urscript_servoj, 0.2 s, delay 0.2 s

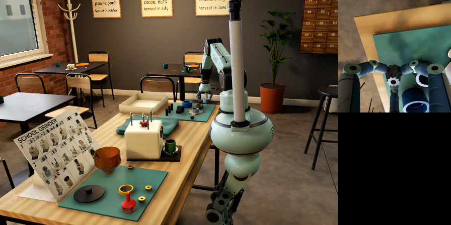R joints 66 63 65 6 49 -122, 251 -589 35, 0 0 -100, 60 80 0, 28, tips 0 -24 132, 18 11 131, -19 10 132. Torso joints 313. Base. Camera -187 1616 738, 29 -90 -33, -95 -30 -3
servoj([1.1444, 1.1080, 1.1373, 0.1009, 0.8588, -2.1337])
rq_move(205)
set_thumb([0.000, -0.024, 0.132])
set_index([0.018, 0.011, 0.131])
set_middle([-0.019, 0.010, 0.132])
set_torso([0.313])
set_base([0.000, 0.000, 0.0000])

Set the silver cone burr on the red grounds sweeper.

servoj([1.0855, 0.8516, 1.4690, 0.1052, 0.7752, -2.0491])
rq_move(232)
set_thumb([0.000, -0.008, 0.122])
set_index([-0.001, -0.002, 0.115])
set_middle([0.003, -0.002, 0.114])
set_base([0.000, 0.000, 0.0001])
